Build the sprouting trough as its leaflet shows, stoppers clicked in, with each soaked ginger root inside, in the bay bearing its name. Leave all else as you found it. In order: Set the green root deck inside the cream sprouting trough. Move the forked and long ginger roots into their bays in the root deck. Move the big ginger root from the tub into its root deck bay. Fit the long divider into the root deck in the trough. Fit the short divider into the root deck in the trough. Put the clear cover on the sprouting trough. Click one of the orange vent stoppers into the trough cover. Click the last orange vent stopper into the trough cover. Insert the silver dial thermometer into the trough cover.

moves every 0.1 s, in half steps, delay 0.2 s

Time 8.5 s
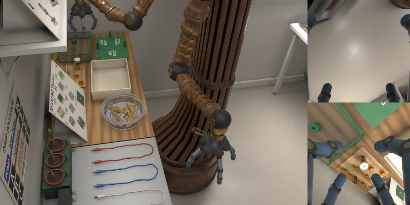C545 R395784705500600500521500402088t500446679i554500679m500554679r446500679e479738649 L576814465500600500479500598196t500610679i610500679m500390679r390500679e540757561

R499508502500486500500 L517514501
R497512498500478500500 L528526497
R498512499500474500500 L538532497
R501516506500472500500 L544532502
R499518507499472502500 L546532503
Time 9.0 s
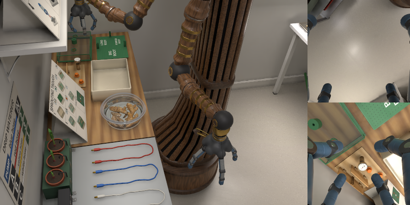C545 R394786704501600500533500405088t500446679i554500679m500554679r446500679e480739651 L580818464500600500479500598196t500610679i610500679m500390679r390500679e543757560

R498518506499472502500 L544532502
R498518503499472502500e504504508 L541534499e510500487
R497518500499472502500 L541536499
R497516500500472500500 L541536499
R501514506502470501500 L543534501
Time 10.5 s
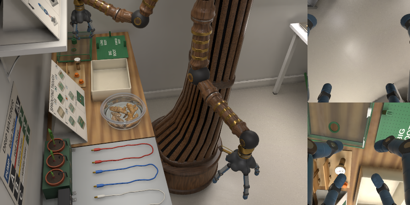C545 R393796707500600501590500456088t500446679i554500679m500554679r446500679e490749677 L612845464500600500479500598196t500610679i610500679m500390679r390500679e566758555

R502500504499486502500e510504549
R503504505499486502500e511504547
R502502504499486502500e510502546 L502500501
R502502504497486500500e507500546
R502500504497486500500e506496548
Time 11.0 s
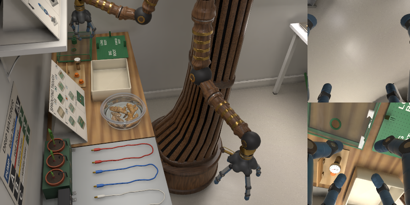C545 R393797708500600501595500469088t500446679i554500679m500554679r446500679e493750690 L613846464500600500479500598196t500610679i610500679m500390679r390500679e567758555

R505500504499486502500e507496549
R503500502499486502500e506494548
R503502502498486499500e503494548
R502502504500484500500e502490555
R503502505499482502500e504486562
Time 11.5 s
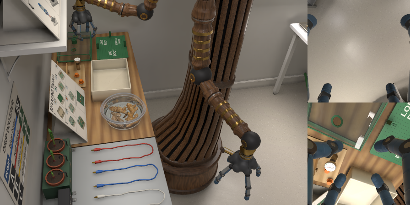C545 R394798708500600500598500483088t500446679i554500679m500554679r446500679e495749703 L613847464500600500479500598196t500610679i610500679m500390679r390500679e567758555

R506502505497482500500e505482565
R503500505497478500500e500476574
R503500505498474499500e497468587
R505502507498472499500e494458595
R506502505497472500500e493448596
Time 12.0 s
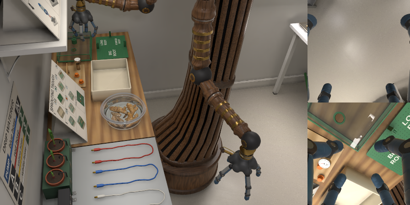C545 R394799709500600501600500502088t500446679i554500679m500554679r446500679e496744723 L613847464500600500479500598196t500610679i610500679m500390679r390500679e567758555

R516500512497472500500e499440601
R530502524497474500500e507432607
R542504531497474500500e514424608
R551502533497476500500e514414605
R554500532497476500500e509404601
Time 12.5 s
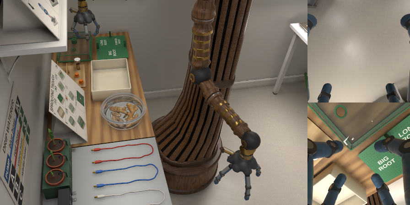C545 R399801713500600501596500527088t500446679i554500679m500554679r446500679e498727751 L613847464500600500479500598196t500610679i610500679m500390679r390500679e567758555

R550498530498476499500e499396591
R546498529498478499500e489388578
R546498529496482499500e489390565
R546498532496488499500e496404553
R544496532497500500500e505428539
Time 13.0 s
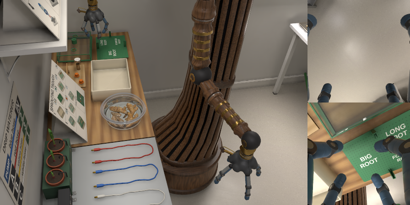C545 R414802722500600501588500548088t500446679i554500679m500554679r446500679e499699774 L613846464500600500479500598196t500610679i610500679m500390679r390500679e567758555

R539496528498516499500e520460526
R536496526498526499500
R534500527500528500500e537494514
R536500529500528500500e526476518
R538500530500528500500e528476517
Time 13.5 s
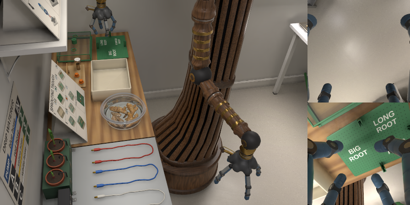C545 R424803730500600500591500540088t500446679i554500679m500554679r446500679e504689781 L613846464500600500479500598196t500610679i610500679m500390679r390500679e567758555

R532500528500524500500e533488513
R525500517500518500500
R515498510500512500500
R508498503
hold
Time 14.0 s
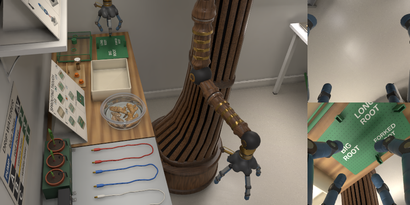C545 R433804738500600500599500517088t500446679i554500679m500554679r446500679e514686785 L613846464500600500479500598196t500610679i610500679m500390679r390500679e567758555

hold
hold
hold
hold
R501496498 L502502497
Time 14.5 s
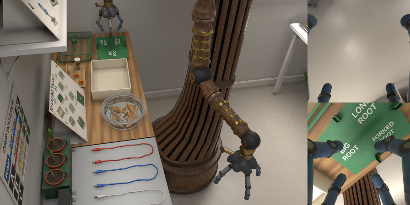C545 R434804738500600500599500516088t500446679i554500679m500554679r446500679e514686785 L613846464500600500479500598196t500610679i610500679m500390679r390500679e567758555

hold
L503502500
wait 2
R503500500 L501502498
R503510500e500512500 L501512498e500510500
R502524497e500528500 L501528498e500528500
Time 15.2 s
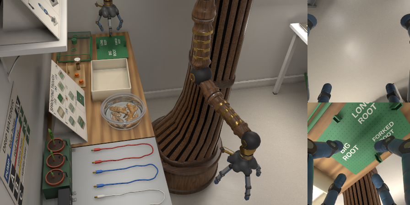C545 R433803738500600500599500516088t500446679i554500679m500554679r446500679e514686785 L613847464500600500479500598196t500610679i610500679m500390679r390500679e567758555

R502540497e500542500 L501544498e500540500
R501548498e498546499 L501552498e503542500
R503546500e498546499 L503548500e503540500
R503540500e500542500 L504542501e500540500
R503536500e500540500 L501540498e498540499
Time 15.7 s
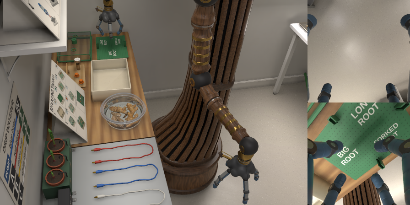C545 R434814738500600500599500516088t500446679i554500679m500554679r446500679e514694785 L613857464500600500479500598196t500610679i610500679m500390679r390500679e568766555

R501528498e500534503 L501532498e497540500
Re500520503 Le496528502
hold
R503498500
hold
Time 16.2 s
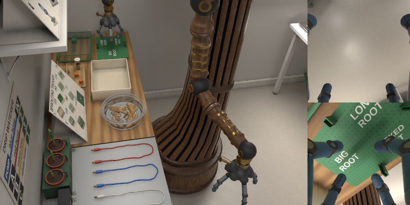C545 R433821738500600500599500516088t500446679i554500679m500554679r446500679e514704785 L613864464500600500479500598196t500610679i610500679m500390679r390500679e567776555

hold
R503514502
R502534504500498500500 L503502500
R502552504
R499560504
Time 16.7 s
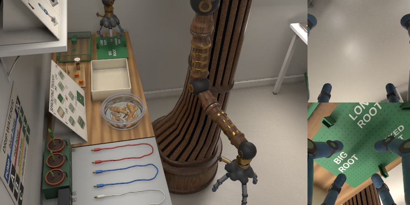C545 R434825738500600500599500516088t500446679i554500679m500554679r446500679e513705784 L613864464500600500479500598196t500610679i610500679m500390679r390500679e567776555

R502554501
R503542500
R503530500
R503522500t500498500i502500500m500503500r498500500
R503510500t500492500i508500500m500508500r492500500
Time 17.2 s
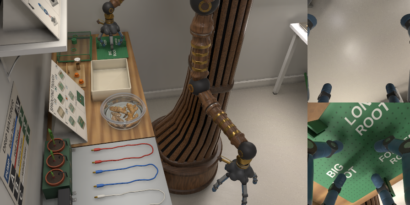C545 R433838739500600500599500517088t500446679i554500679m500554679r446500679e511713780 L613864464500600500479500598196t500610679i610500679m500390679r390500679e567776555

Rt500487500i513500500m500513500r487500500
Rt500484500i519500500m500517500r482500500
Rt500483500i523500500m500523500r478500500
Rt500480500i527500499m500529499r474500499
Rt500471499i524500498m500539497r475500498
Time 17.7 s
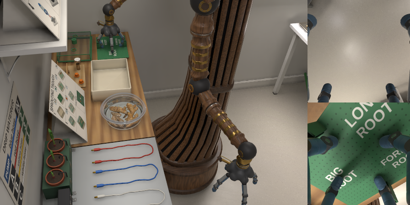C545 R433840739500600500599500517110t500434679i569500679m500564679r431500679e511714780 L613864464500600500479500598196t500610679i610500679m500390679r390500679e567776555

Rt500468497i510500499m500543495r489500499
Rt500466495i500500501m500547492r499500500
Rt500464494m500552491
Rt500460492i497500501m500556488r503500501
Rt500457491m500561486
